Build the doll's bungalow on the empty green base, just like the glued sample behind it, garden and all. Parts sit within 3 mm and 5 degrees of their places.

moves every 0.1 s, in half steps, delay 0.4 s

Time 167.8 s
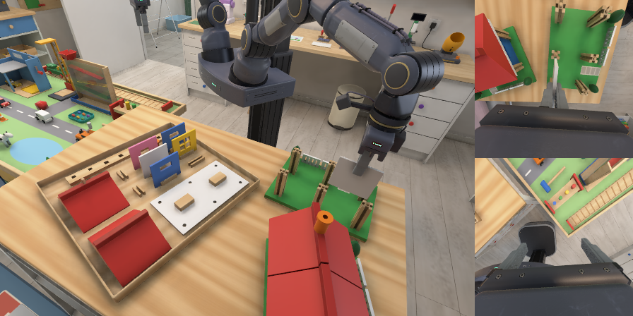C540 R401578553500600500451500587110e454488602 L573599355496600502550500587005e545525425

L499506504
L501504503
L504504501
L504502501
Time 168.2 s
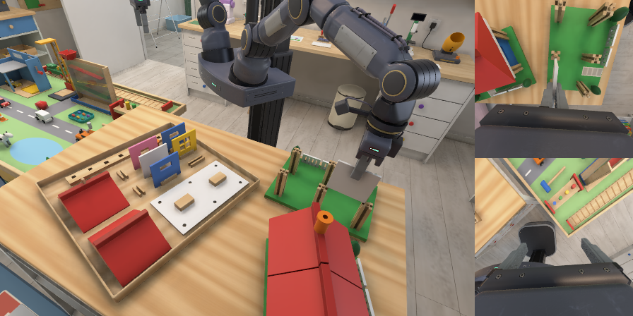C540 R401578553500600500451500587110e454488602 L573602355496600502551500586005e545526424

L502502501499500497500
L499504504496500494500
L495506507496500494500
L496502505498500495500
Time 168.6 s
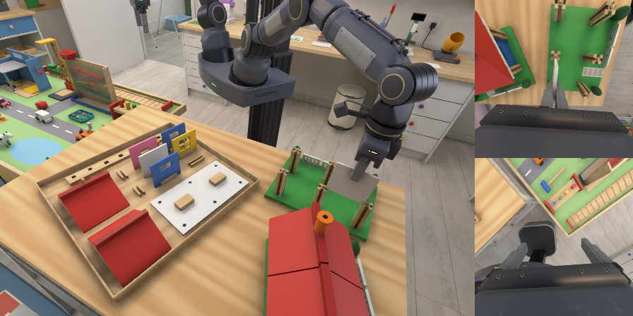C540 R401578553500600500451500587110e454488602 L573604355496600502551500586005e545526424

hold
L501498503
hold
L501500503
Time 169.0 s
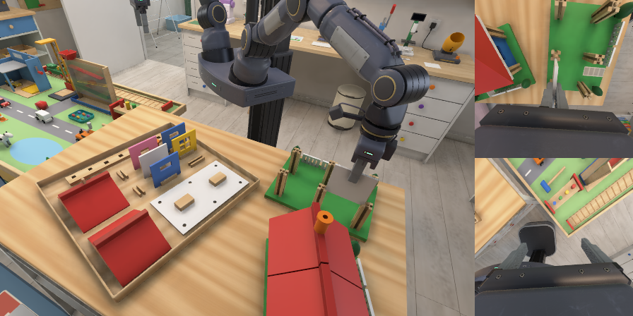C540 R401578553500600500451500587110e454488602 L573605356499600500551500586005e544524425

L499514502
L499534502
L501554503
L501564503e497528484
L501564504
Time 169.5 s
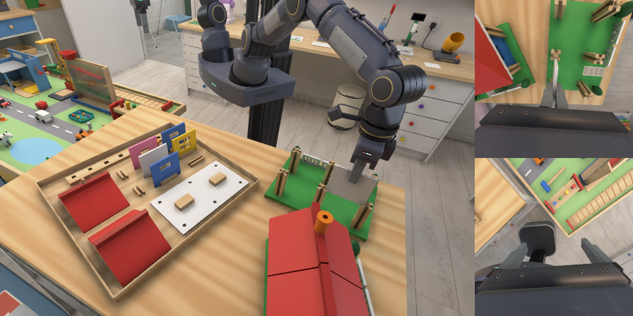C540 R401578553500600500451500587110e454488602 L573606356500600500551500586005e544524425

L499556504
L501538503
L501524503
L501510503
